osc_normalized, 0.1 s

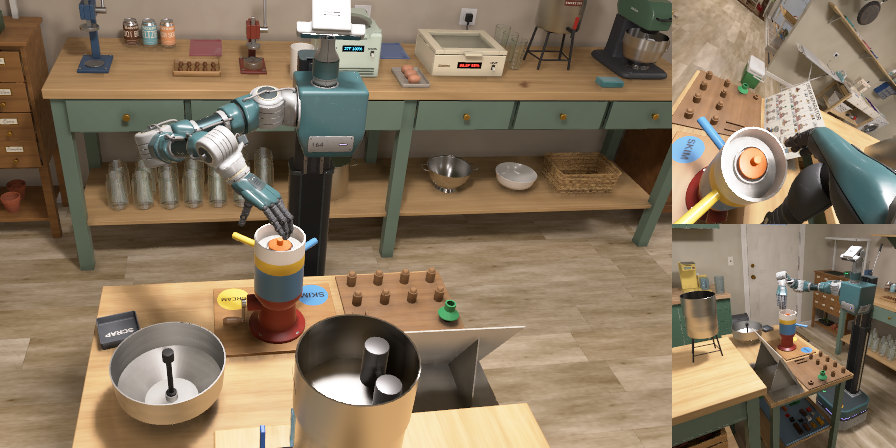R 522 -209 340, 5 3 -100, 44 90 5, 96, tips 15 -12 123, 21 106 124, 4 106 125, -12 107 121, -28 105 102. Base. Camera 1783 -324 1209, -81 18 -56, 17 98 8

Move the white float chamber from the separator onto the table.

[-0.024, 0.064, -0.026, -0.024, 0.017, 0.033, -1.00, 0.000, 0.000, 0.000, 0.000, 0.000, 0.000, 0.000, 0.000, 0.000, 0.000, 0.000, 0.000, 0.000, 0.000, 0.000, 0.000, 0.000, 0.000]
